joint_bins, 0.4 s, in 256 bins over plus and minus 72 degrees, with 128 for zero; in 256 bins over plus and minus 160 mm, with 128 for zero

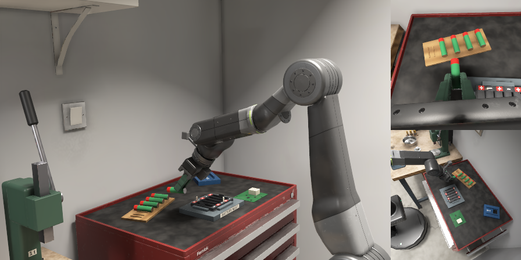R joints 5 22 84 13 36 160, 636 -82 99, 62 8 -78, 12 -99 -1, 17. Torso joints 401. Base. Camera -187 872 492, 61 -77 -17, -79 -62 -3

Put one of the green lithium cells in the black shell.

138 123 139 127 126 128 0 128 128 128 128
